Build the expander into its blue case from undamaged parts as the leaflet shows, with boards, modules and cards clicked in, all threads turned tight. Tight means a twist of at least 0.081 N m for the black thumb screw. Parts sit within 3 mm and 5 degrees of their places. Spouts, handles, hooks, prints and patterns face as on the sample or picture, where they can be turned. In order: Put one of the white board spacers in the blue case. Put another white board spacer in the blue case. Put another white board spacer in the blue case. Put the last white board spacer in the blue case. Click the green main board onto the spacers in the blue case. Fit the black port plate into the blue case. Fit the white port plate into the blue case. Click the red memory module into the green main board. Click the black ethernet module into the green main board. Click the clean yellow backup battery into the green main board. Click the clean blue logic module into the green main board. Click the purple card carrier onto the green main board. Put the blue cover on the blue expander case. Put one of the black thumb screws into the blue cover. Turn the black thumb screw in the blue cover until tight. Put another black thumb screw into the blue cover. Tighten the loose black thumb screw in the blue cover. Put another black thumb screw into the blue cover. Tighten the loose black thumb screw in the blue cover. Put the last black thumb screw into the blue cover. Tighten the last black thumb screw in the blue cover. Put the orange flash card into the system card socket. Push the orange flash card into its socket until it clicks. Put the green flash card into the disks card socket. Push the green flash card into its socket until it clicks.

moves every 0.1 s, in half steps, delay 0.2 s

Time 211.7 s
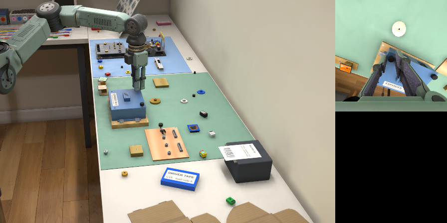C529 R475680629500600500573500432022e389620656

R499500498500390500500
R500500500500388500500e499492498
R500498500500388500500e501504502
R500500500500388500500
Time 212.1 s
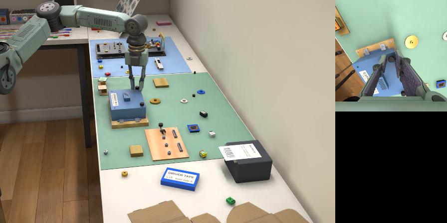C529 R475680629500600500600500509022e389620656

R500502500500390500500e498484494
R499500498500396500487
R500500497500440500500
R500500500500492500500
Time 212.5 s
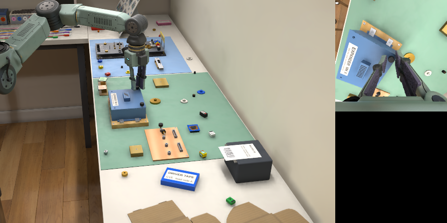C529 R475680629500600500562500579022e389617655

R501500502500548500500
R500498500500590500500
R500498500500608500500
R500498500500612500500
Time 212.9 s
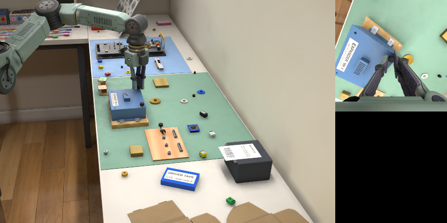C529 R475680629499600500580500560014e389619656

R500498500500610500500e504532509
R500498500500610500500
R500498500500610500500
R500498500500610500500
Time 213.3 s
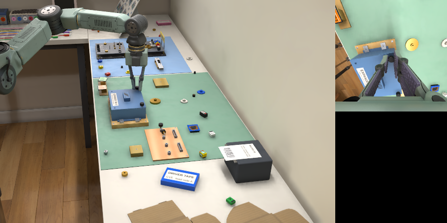C529 R475680629500600501595500470014e390625658

R500498500498610501500
R500498500500610500500
R501498502500612500500
R501498502500612500500
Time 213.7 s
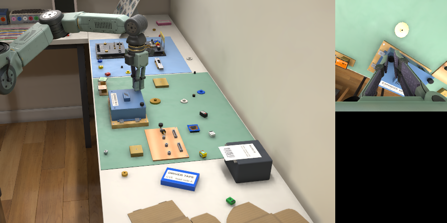C529 R475680629500600501541500409014e390630659

R500498500500610500500
R500498500500612500500
R502498499500612500500
R502498499500610500500e504502499
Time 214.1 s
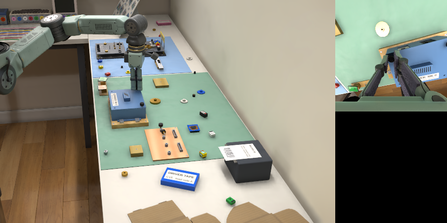C529 R475680629500600500470500405014e391634659

R502498499500612500500e499490498
R500498500500612500500
R500498500500610500500
R502498499500612500500
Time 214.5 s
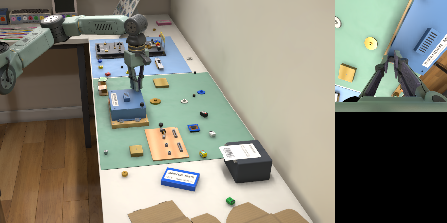C529 R475680629501600500409501458014e391634660

R502498499500612500500e499488498
R502498499500608500500
R500498500500612500500
R500498500500612500500
